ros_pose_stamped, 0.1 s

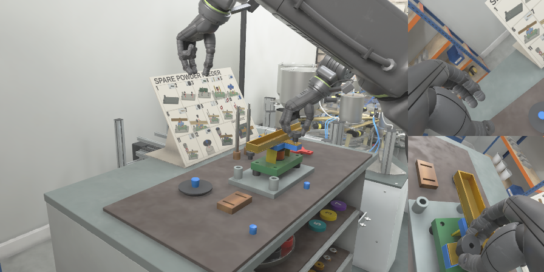R 426 -123 146, 2 3 -100, 71 70 4, 19, tips 14 24 104, 20 56 105, 5 54 105, -9 36 47, -18 35 42. L 534 138 320, 0 0 -100, -100 0 0, 25, tips 13 -21 105, 20 -58 105, 5 -58 105, -8 -34 56, -18 -33 50. Base. Camera 29 688 397, 64 -71 -29, -75 -67 0
right_pose: {position: {x: 0.4256, y: -0.1232, z: 0.1455}, orientation: {x: 0.387, y: 0.922, z: 0.017, w: 0.006}}
right_gripper: {position: 0.0187}
right_thumb: {thumb_x: 0.0136, thumb_y: 0.0236, thumb_z: 0.1039}
right_index: {index_x: 0.0204, index_y: 0.0556, index_z: 0.1050}
right_middle: {middle_x: 0.0051, middle_y: 0.0543, middle_z: 0.1046}
right_ring: {ring_x: -0.0089, ring_y: 0.0362, ring_z: 0.0466}
right_little: {little_x: -0.0185, little_y: 0.0354, little_z: 0.0425}
left_pose: {position: {x: 0.5336, y: 0.1380, z: 0.3204}, orientation: {x: 0.707, y: -0.707, z: -0.002, w: 0.002}}
left_gripper: {position: 0.0247}
left_thumb: {thumb_x: 0.0129, thumb_y: -0.0206, thumb_z: 0.1046}
left_index: {index_x: 0.0197, index_y: -0.0579, index_z: 0.1049}
left_middle: {middle_x: 0.0054, middle_y: -0.0580, middle_z: 0.1053}
left_ring: {ring_x: -0.0080, ring_y: -0.0340, ring_z: 0.0559}
left_little: {little_x: -0.0177, little_y: -0.0331, little_z: 0.0504}
base: {forward: 0.0000, left: 0.0000, turn_left: 0.000}

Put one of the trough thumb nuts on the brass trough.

right_pose: {position: {x: 0.4268, y: -0.1229, z: 0.1469}, orientation: {x: 0.606, y: 0.795, z: 0.024, w: 0.018}}
right_gripper: {position: 0.0036}
right_thumb: {thumb_x: 0.0174, thumb_y: 0.0508, thumb_z: 0.0928}
right_index: {index_x: 0.0179, index_y: 0.0405, index_z: 0.1000}
right_middle: {middle_x: 0.0042, middle_y: 0.0430, middle_z: 0.0989}
right_ring: {ring_x: -0.0090, ring_y: 0.0365, ring_z: 0.0463}
right_little: {little_x: -0.0182, little_y: 0.0354, little_z: 0.0425}
left_pose: {position: {x: 0.5337, y: 0.1377, z: 0.3206}, orientation: {x: 0.707, y: -0.707, z: -0.001, w: 0.001}}
left_gripper: {position: 0.0251}
left_thumb: {thumb_x: 0.0131, thumb_y: -0.0197, thumb_z: 0.1045}
left_index: {index_x: 0.0202, index_y: -0.0576, index_z: 0.1054}
left_middle: {middle_x: 0.0054, middle_y: -0.0577, middle_z: 0.1053}
left_ring: {ring_x: -0.0080, ring_y: -0.0340, ring_z: 0.0560}
left_little: {little_x: -0.0176, little_y: -0.0331, little_z: 0.0505}
base: {forward: 0.0000, left: -0.0001, turn_left: 0.000}
